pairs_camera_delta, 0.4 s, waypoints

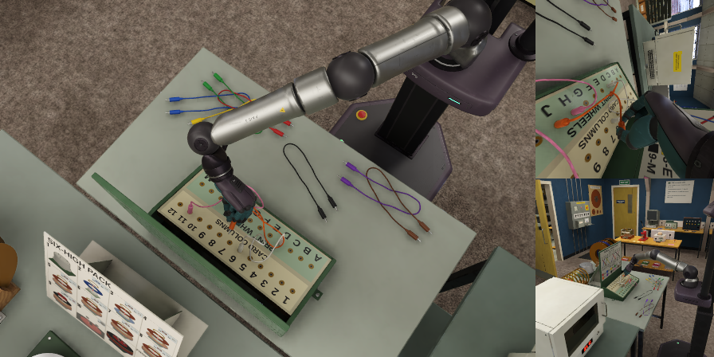R -82 103 1251, -23 77 59, 92 37 -12, 2, tips 15 34 124, 16 58 125, 7 45 63, -10 42 56, -22 41 51. Base. Camera 2192, -1 -32 -95

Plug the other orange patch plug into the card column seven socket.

position x=+3 y=+0 z=-17 rotation rx=+4.1 ry=+33.3 rz=+19.7 grip=-2 thumb thumb_x=+1 thumb_y=+7 thumb_z=-2 index index_x=+1 index_y=-7 index_z=-2 middle middle_x=+0 middle_y=+0 middle_z=+0 ring ring_x=+0 ring_y=+0 ring_z=+0 little little_x=+1 little_y=+0 little_z=+0 | base forward=+0 left=+0 turn_left=+0.0
